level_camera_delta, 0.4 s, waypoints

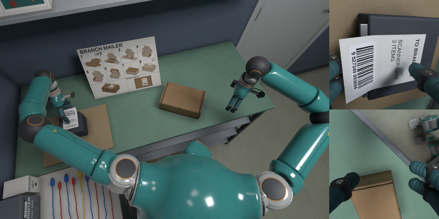R 318 696 400, 0 100 0, -44 0 -90, 60, tips 0 -39 146, 12 38 147, -12 38 147. L -492 857 400, 11 93 -35, 28 -37 -89, 60, tips 0 39 146, 12 -38 147, -12 -38 146. Base. Camera 959, 1 89 46, 100 -1 0

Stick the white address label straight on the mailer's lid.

R500500501500500500501t500499500i500500500m500500500 L500497501500500500498t500498500i500502500m500502500 B500500500
